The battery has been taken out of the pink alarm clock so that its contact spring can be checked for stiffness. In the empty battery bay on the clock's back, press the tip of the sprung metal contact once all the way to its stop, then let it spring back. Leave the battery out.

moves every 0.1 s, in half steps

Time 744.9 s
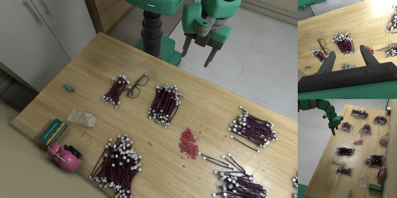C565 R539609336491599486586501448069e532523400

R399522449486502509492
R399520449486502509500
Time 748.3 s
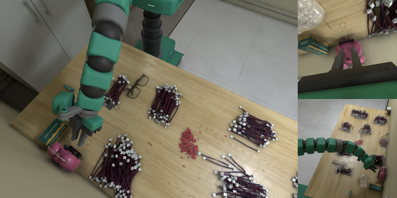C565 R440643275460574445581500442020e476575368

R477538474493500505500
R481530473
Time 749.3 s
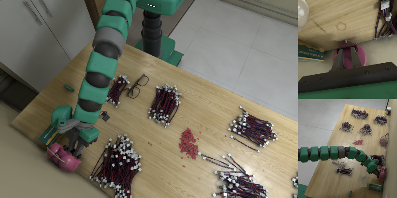C565 R435652268459572443581500441020e473595364

hold
hold
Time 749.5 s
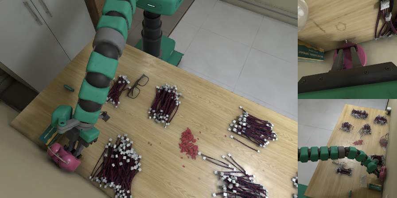C565 R435652268459571443581500441020e473596364

R500498500
R500498500500500500515
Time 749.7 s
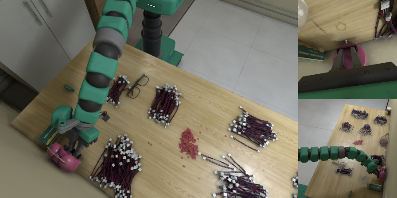C565 R435652268459571443581500441020e473596364

hold
hold
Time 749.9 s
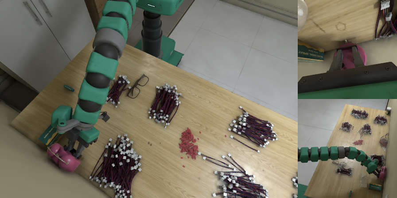C565 R435652268459572443581500441032e473596364

hold
hold
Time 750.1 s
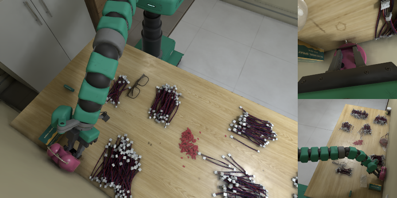C565 R435652268459571443581500441031e473596364

hold
R501498502500500500490
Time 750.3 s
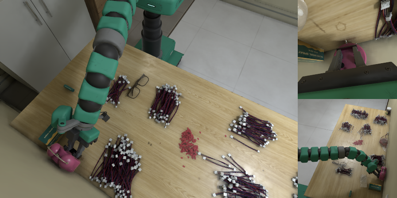C565 R435652268459571443581500441031e473596364

hold
hold
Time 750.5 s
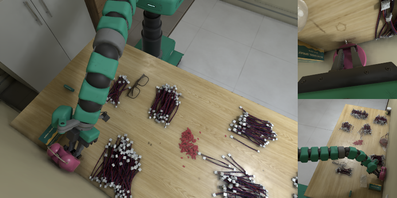C565 R435652268459571443581500441021e473596364

hold
hold
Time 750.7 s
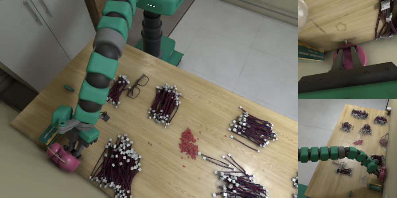C565 R435652268459572443581500441021e473596364

hold
R507486506
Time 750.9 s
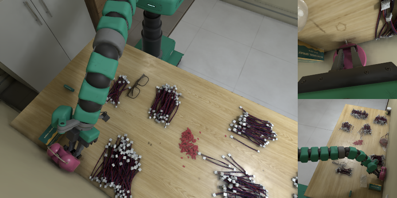C565 R435652268459572443581500441021e473596364

R512474515
R519458527
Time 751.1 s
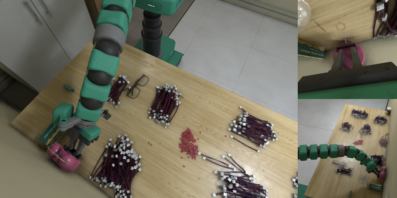C565 R436649270459571443581500442021e473591365

R523448538
R530434544
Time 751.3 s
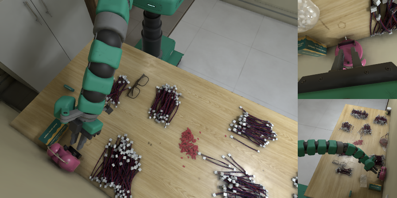C565 R439644274459571443581500442021e475580367

R533430547502500499540
R530436544502500499540
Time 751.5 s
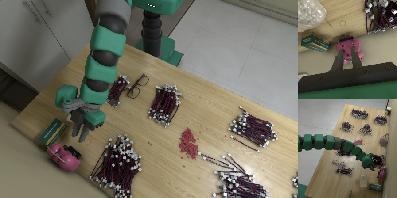C565 R442638278459570442581500442021e478569371

R524448536502500499540
R520462524504500499540
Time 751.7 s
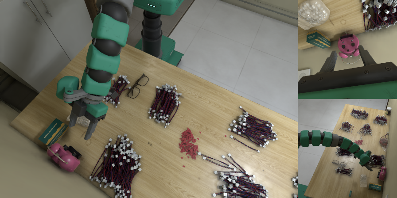C565 R445632282459570442582500442061e481562374

R515476516504502499540
R507486508502502499540
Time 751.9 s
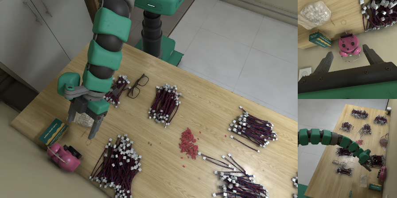C565 R446630283459571443581500441099e482559375

R503492503500500500526
R501496502
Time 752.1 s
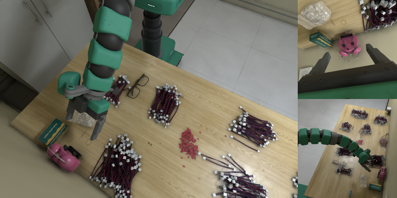C565 R446630284459571443581500442101e483558375

hold
hold
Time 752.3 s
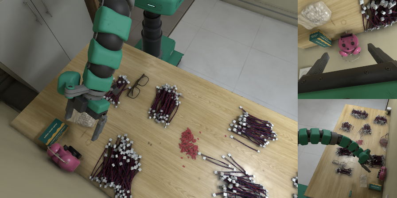C565 R446630284459571443581500442110e483558376

hold
hold
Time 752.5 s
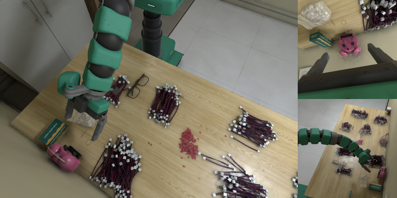C565 R446630284459571443581500442110e483558375

hold
hold
